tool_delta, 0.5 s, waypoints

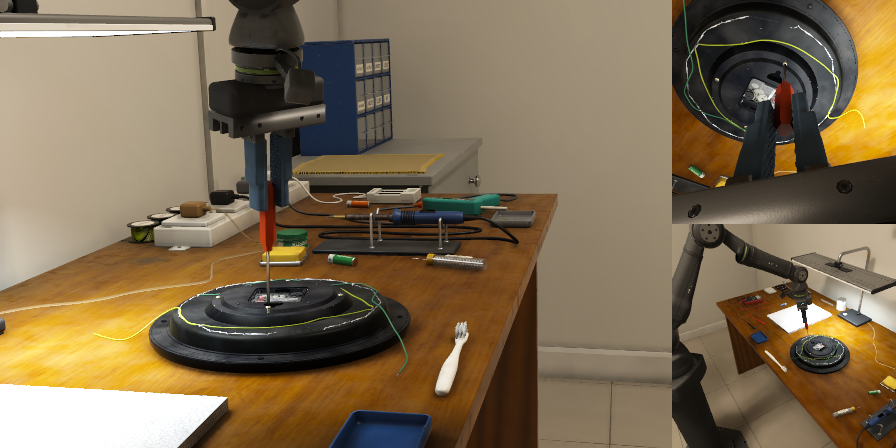R -76 152 966, -5 99 15, -79 5 -61, 15. Camera 326, -1 19 98, 100 5 0

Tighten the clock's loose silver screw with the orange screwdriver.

R498504501499500637491
